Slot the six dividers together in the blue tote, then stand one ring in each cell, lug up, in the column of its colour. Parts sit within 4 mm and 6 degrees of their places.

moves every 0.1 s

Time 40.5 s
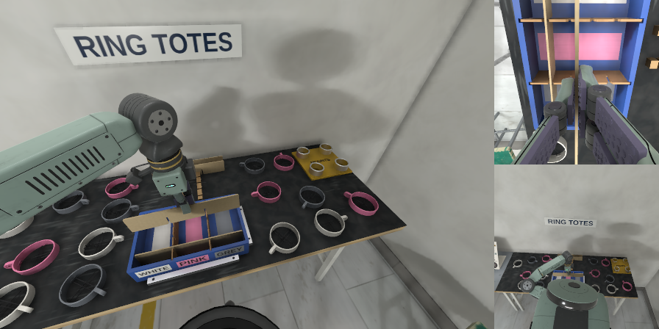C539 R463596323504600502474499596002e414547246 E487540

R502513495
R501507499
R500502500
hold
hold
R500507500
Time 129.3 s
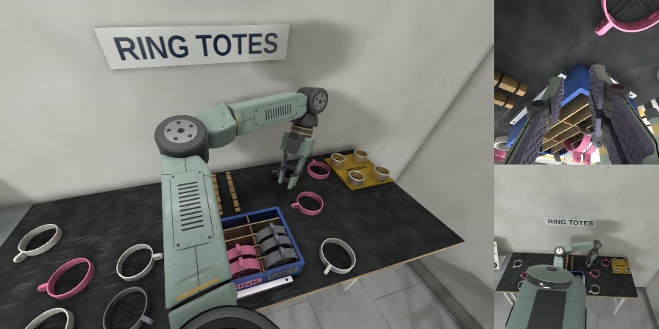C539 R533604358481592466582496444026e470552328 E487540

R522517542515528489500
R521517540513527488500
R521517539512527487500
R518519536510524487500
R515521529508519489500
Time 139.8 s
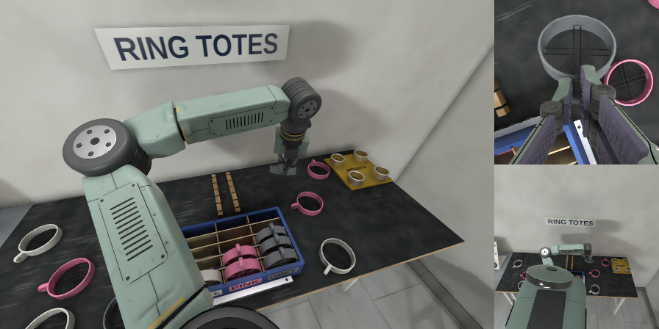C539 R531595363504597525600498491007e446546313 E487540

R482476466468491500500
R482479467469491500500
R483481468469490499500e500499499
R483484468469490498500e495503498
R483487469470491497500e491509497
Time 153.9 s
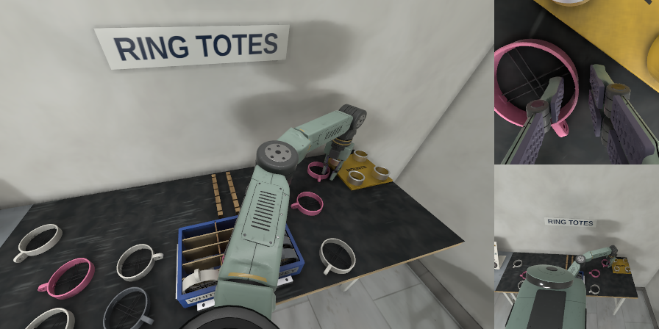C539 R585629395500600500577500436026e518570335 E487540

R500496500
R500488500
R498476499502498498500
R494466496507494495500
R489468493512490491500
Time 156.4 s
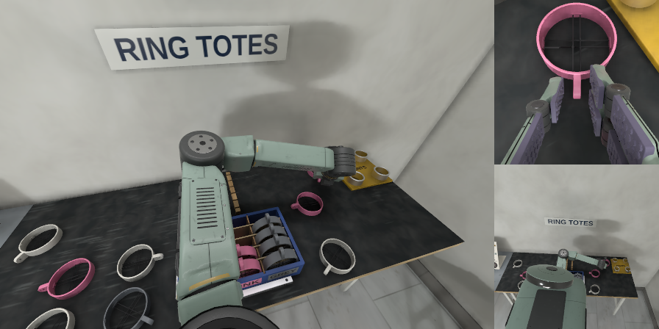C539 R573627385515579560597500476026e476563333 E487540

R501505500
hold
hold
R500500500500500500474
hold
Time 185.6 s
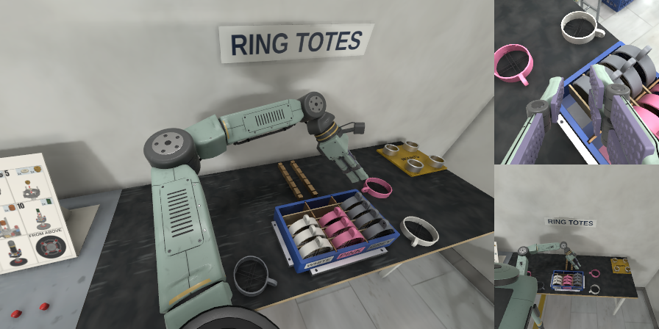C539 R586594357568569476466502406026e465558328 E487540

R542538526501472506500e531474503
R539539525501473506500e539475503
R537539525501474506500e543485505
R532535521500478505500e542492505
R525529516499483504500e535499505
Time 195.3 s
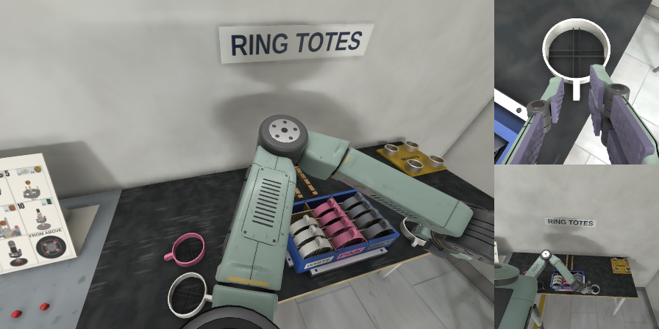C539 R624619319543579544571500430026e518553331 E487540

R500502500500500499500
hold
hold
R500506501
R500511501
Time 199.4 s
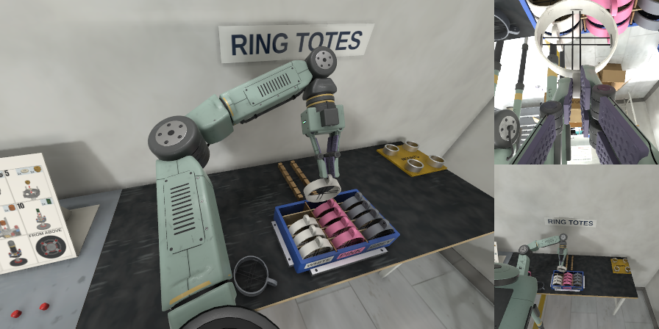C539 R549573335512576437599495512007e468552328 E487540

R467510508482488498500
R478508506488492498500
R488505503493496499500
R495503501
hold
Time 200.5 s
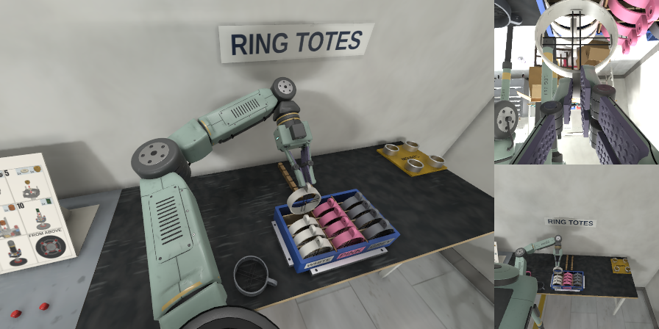C539 R538585338523562425596495526007e457565326 E487540

R500538500
R500533500
R500529500
R500523500500500500500
R500518500
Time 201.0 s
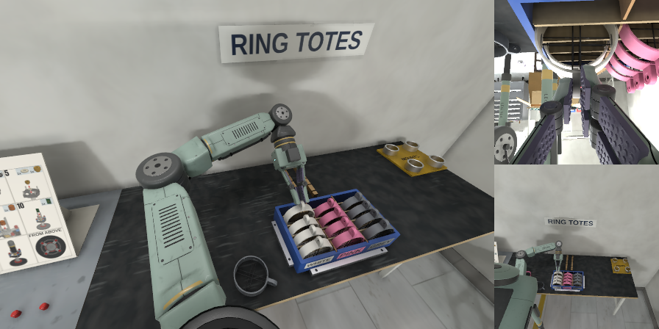C539 R538603338524561425596496526007e455574326 E487540

R500513500
R500507500
hold
hold
R500500500500500500500
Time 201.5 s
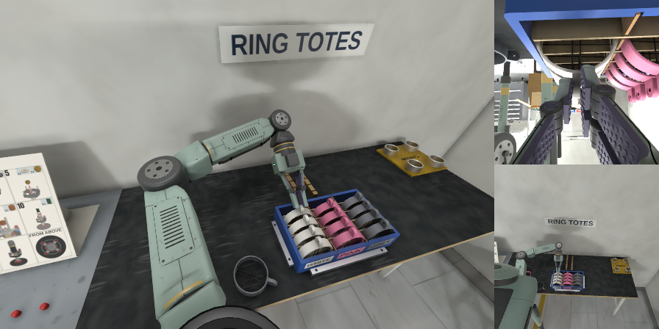C539 R538606338524561425596495527007e455576326 E487540

hold
hold
hold
R500500500500500500518
hold
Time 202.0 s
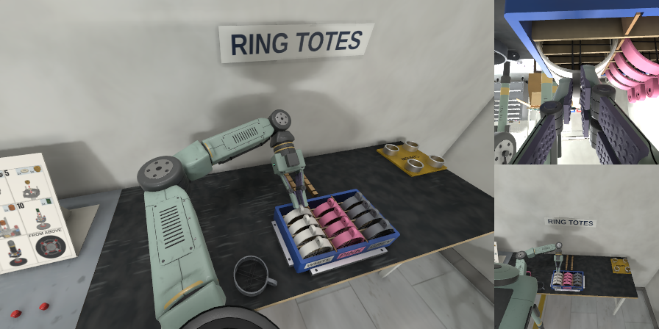C539 R538606338524561425596495527008e455575326 E487540

hold
hold
hold
hold
R500497500
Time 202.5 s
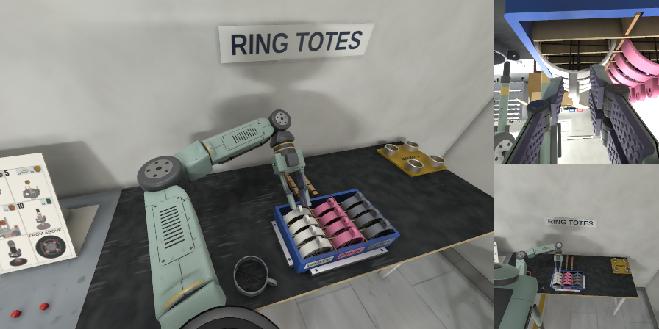C539 R538606338524561425596495527026e455576326 E487540

R500488500
R497478499502501500500
R488470497506505501500e496466494
R475471493511510502500e489451486
R460484488518516502500e479450476
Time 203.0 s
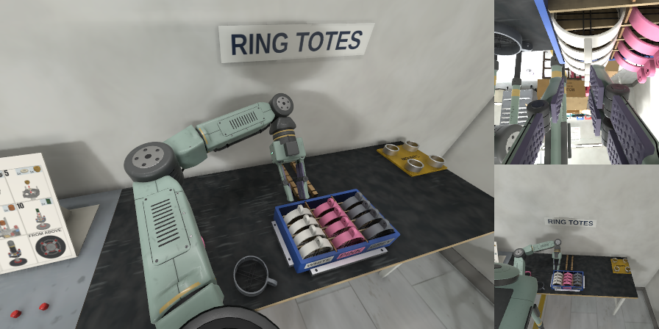C539 R533595336517568429598495519026e452562323 E487540

R450497485523521501500e469465469
R446505485525523500500
R444508485526523499500e456488456
R446510485524522496500e454489446
R445512484524523494500e449500435
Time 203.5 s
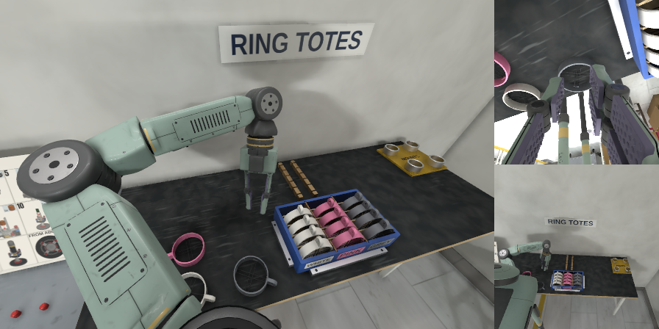C539 R504597327496594465597495476026e431550300 E487540

R448513485524522492500e451508425
R448515485523522490500e452527416
R448516484521522489500
R448518484521521487500
R449520485519520485500
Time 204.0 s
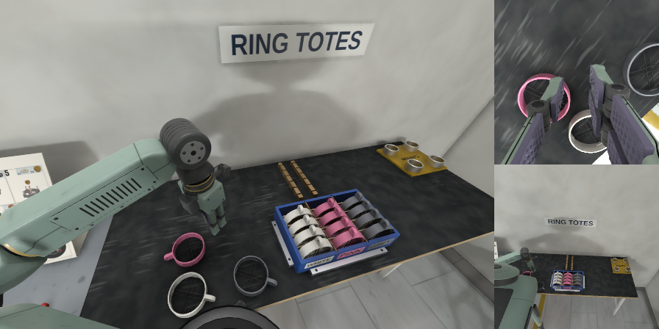C539 R477605319510599507578497438026e409572254 E487540

R450521485517521484500e505573404
R451521484516521484500
R453520485514519483500e527563439
R459520487511517484500e524543459
R467517489508514487500e517525476
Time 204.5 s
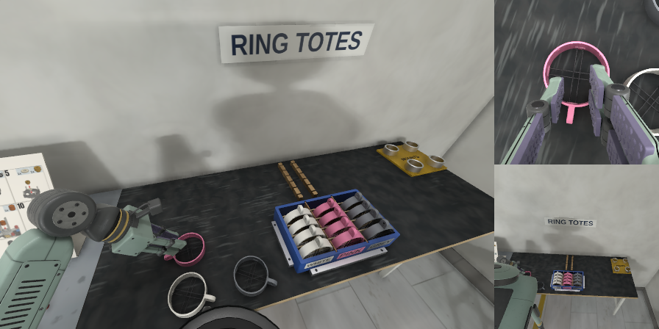C539 R452616310545586526551499414026e418607216 E487540

R476512491506511490500e511515487
R486507495503507494500e504502493
R494503498
hold
R500500500
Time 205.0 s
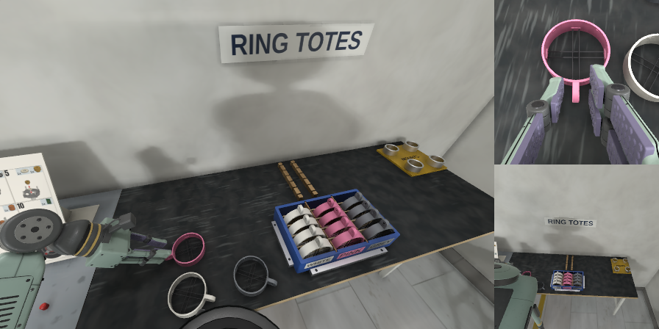C539 R444619308556579525541500409026e421610212 E487540

hold
R500502500
R500507500
R500512500
R499516500
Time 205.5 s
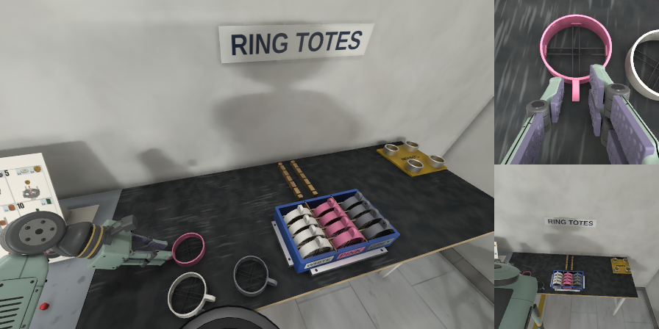C539 R444622308556579525541500409026e422612212 E487540

R499516500
R500513500
R500508500
R500504500
hold
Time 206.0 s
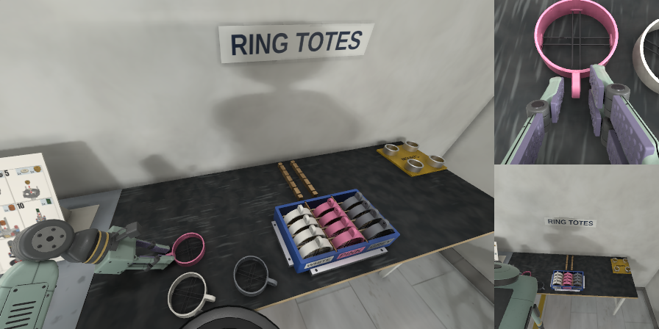C539 R444628308556579525541500409026e424615211 E487540

hold
R500500500500501500474
hold
R500500500500500500500
hold
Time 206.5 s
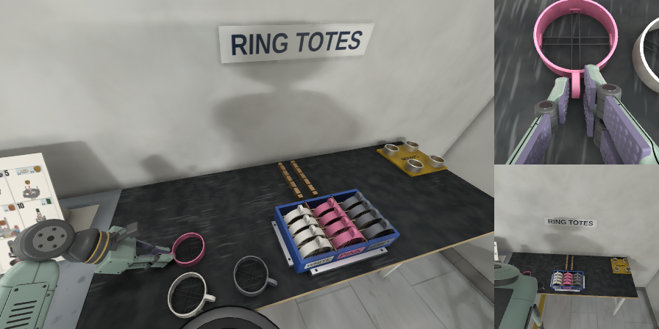C539 R444628308556579524540500408015e424615211 E487540

hold
hold
hold
hold
R500499500
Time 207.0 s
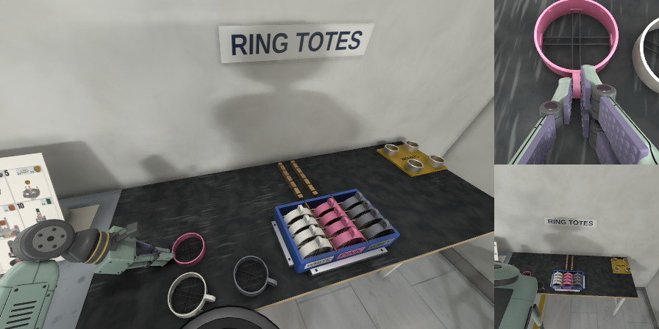C539 R444628308556579524540500408007e424615211 E487540

R500492500
R500483500
R505471502499498502500
R513461505498496504500
R525459510496492508500
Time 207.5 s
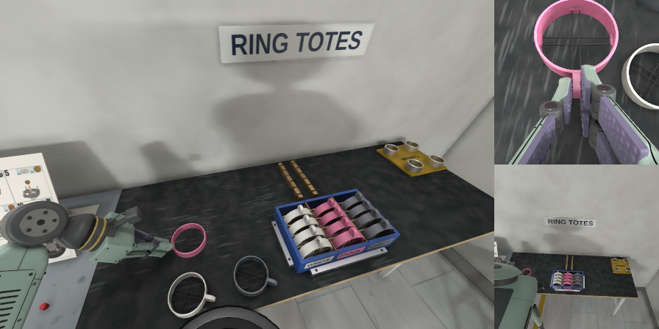C539 R448614309551582525544500410007e420607213 E487540

R536462515493488512500
R545468518490485515500
R550473520489483515500
R552477520488482514500
R552479520487482514500
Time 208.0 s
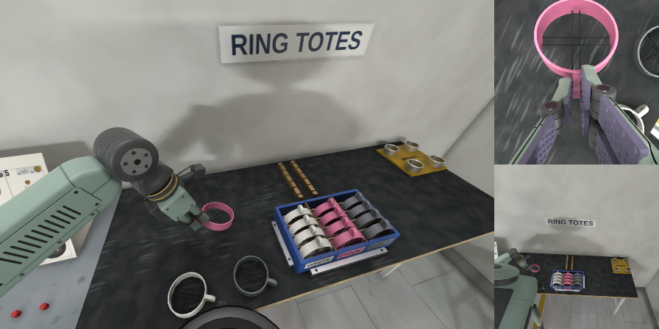C539 R473599319520597516569498427007e409569235 E487540

R551480519485483513500
R551481520484483512500
R551482520484482511500e539450585
R551483519484482509500e540481588
R551484519483482508500e544499586
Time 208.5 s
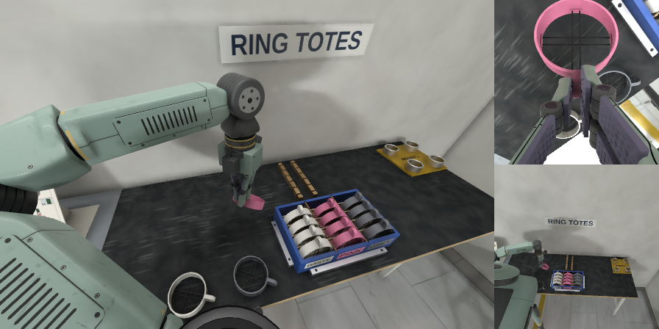C539 R500589330498599488589496455007e426537281 E487540

R553485519482482508500e550507580
R554487518481482507500e555504566
R555488518480482505500
R555488519480482504500
R553490519481482503500
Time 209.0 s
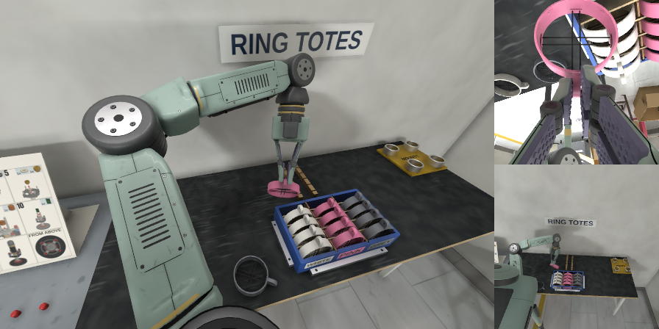C539 R529581341498587451599496489007e455538315 E487540

R553491519481481501500
R553492519481482499500
R549493517482483498500
R544494515484485498500
R533495512488488497500
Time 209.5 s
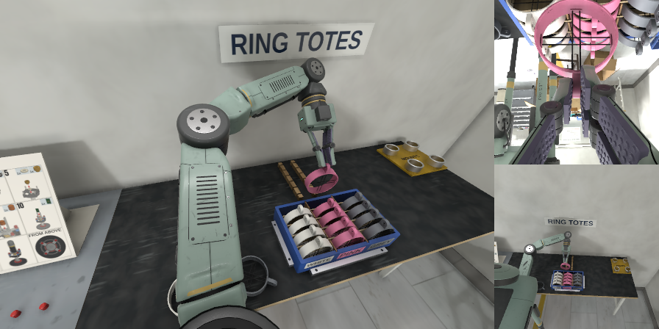C539 R553577350516568428598496518007e481547330 E487540

R522497508492492497500
R512499505495495498500
hold
hold
hold
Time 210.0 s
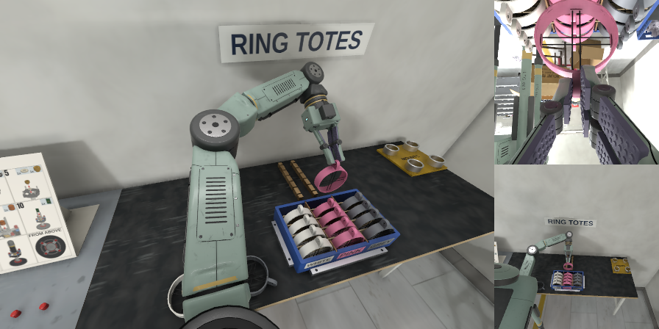C539 R559577352524561425596496527007e485550332 E487540

R500501500
R500511500
R500523500
R500534500500499499500
R500539500
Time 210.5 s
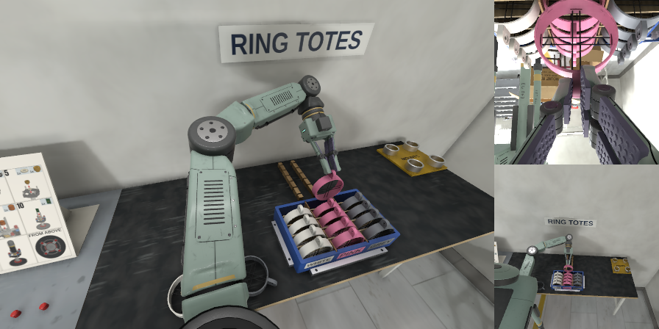C539 R560587352525561425596495527007e483554333 E487540

R500538500500500499500
R500534500
R500529500
R500524500
R499518500
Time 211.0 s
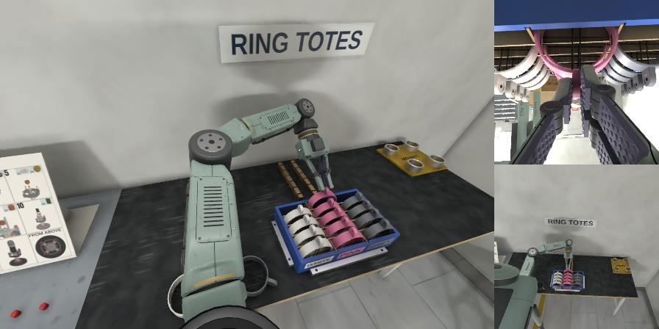C539 R560604352525561424596494527007e481563334 E487540

R499513500
R500507500
hold
hold
R500501500500500500518
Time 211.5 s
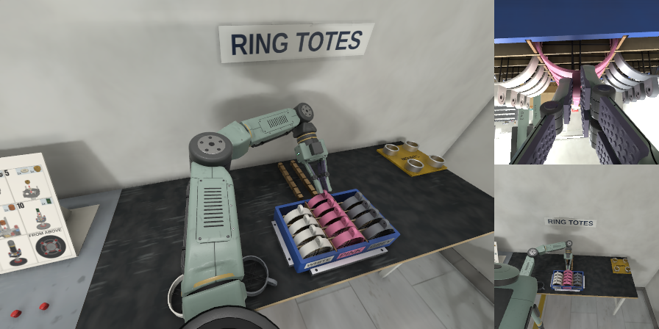C539 R559606352525561425596494527008e480565335 E487540

hold
hold
R500499500
hold
hold
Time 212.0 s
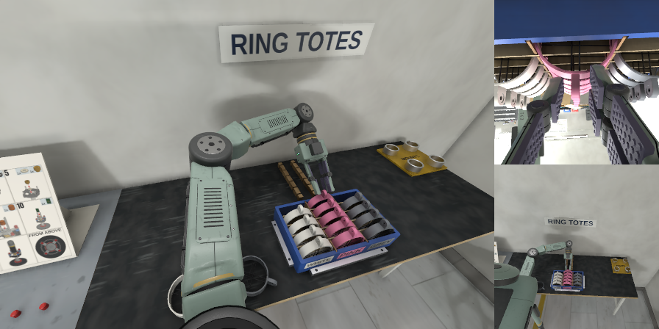C539 R559606352525561425596494527026e480565334 E487540

R500494500
R500485500
R499474495500503500500e502484497
R496466486500508500500e503478496
R492466470500516501500e503479496
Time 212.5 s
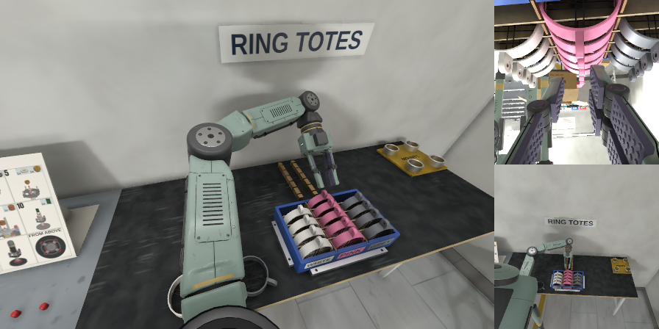C539 R558594348518561423598494519026e481559333 E487540

R488476455500525501500e502484496
R484486446500532501500e504486497
R482492444500535501500e508474493
R480497448499536501500e513459487
R479502453499536501500e518457485
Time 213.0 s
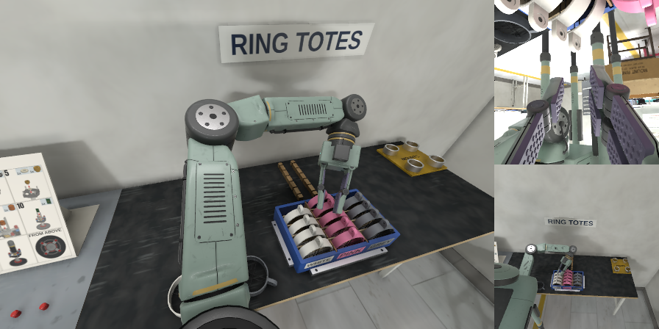C539 R550589320471561427592496460026e484545329 E487540

R478507459500535501500e517466486
R477512463500535501500e515477490
R477515467500535501500e513488495
R476519471501536500500e511498500
R475524476501536500500e510504503
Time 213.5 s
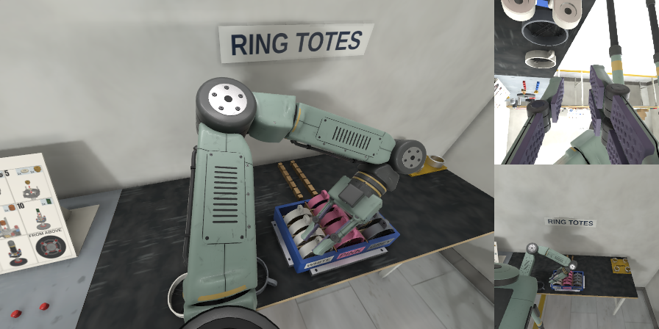C539 R537596301432562461548498413026e492534325 E487540

R474527481501534500500
R474529485500533500500
R475531488500533500500
R477531491501530500500
R479529493501527500500
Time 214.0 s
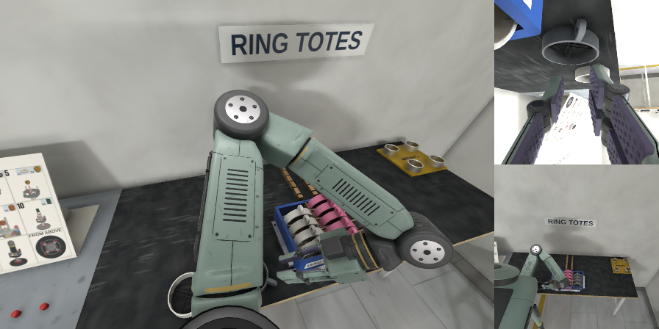C539 R524613294421561508490500401026e498540329 E487540

R483524495500522499500
R489516498500514499500
R493509499500508500500
hold
hold
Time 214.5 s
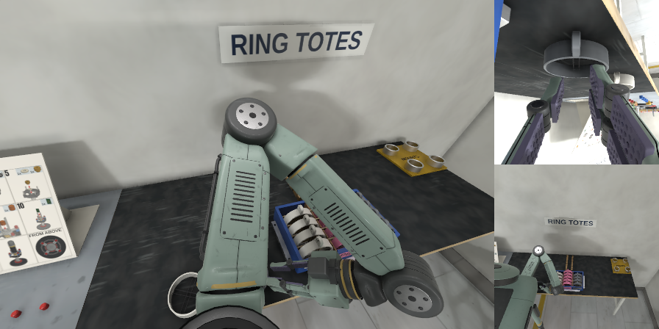C539 R519619293424561523471500404026e501544330 E487540

hold
R500506500
R500512500
R499516500
R499516501
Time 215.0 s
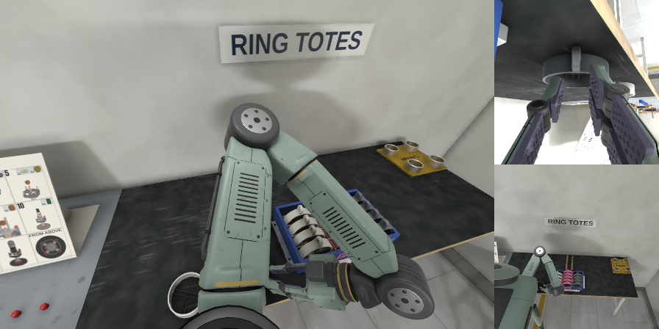C539 R519624293424561523471500404026e503547332 E487540

R500514501
R500510500
R500505500
R500502500
hold
hold
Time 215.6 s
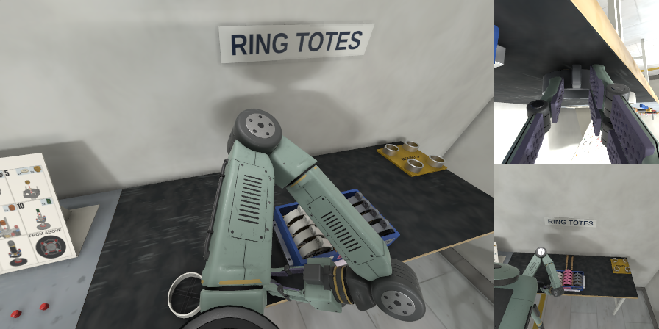C539 R519628294424561523471500404026e504550333 E487540

R500500500500500500474
hold
hold
hold
hold
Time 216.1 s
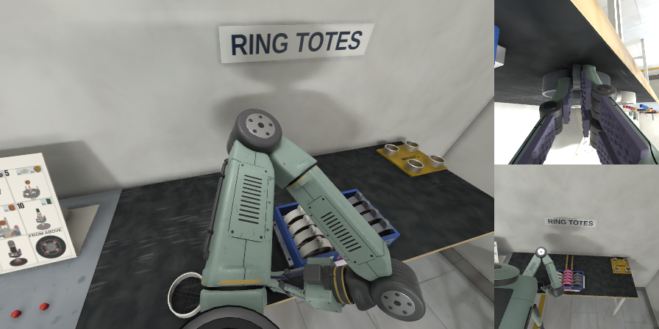C539 R519628294424561523471500404008e504550333 E487540

hold
hold
hold
R500498500
R500490500
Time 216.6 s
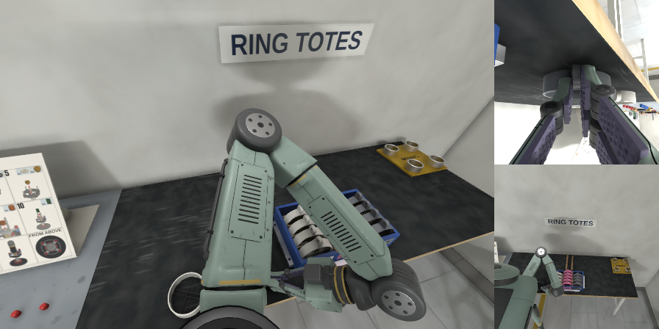C539 R519627293424561523471500404007e504550333 E487540

R501480501500501499500
R508467507498503495500
R515458515497506492500
R520452521496509488500
R523451524494512485500e456480486
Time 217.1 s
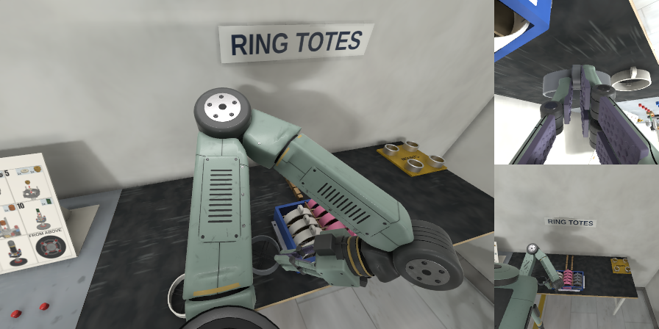C539 R526607300438574527461500408007e491539328 E487540

R526450528492513483500e455485485
R528452530491514483500e461494488
R531456532490515482500e470507495
R534459535489516481500e475508497
R536463537486517480500e482511500
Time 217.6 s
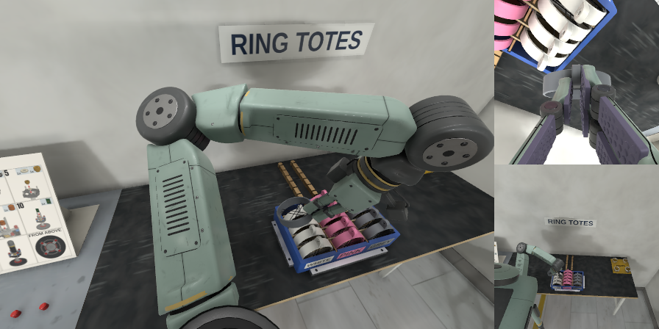C539 R542582317474594522438501422007e472537323 E487540

R539467539484518479500e492518507
R540475540482519480500e500518509
R541481541480519480500e509520512
R541489541479519481500e517518513
R540498540478518483500e527521516
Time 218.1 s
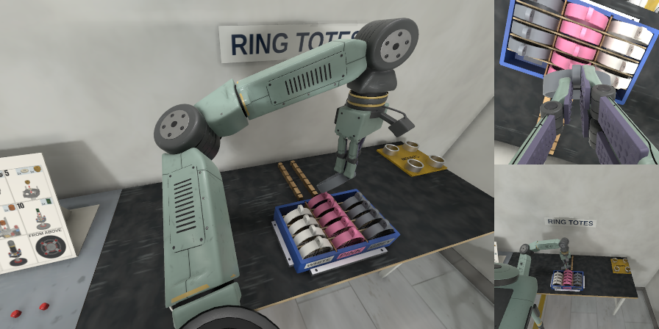C539 R563571338511599488416503447007e474546328 E487540

R539505539477517485500e537520516
R538510537477517487500e545516513
R535513534479515490500e554513510
R530514529482512492500e556512506
R522513521487509495500e548507501
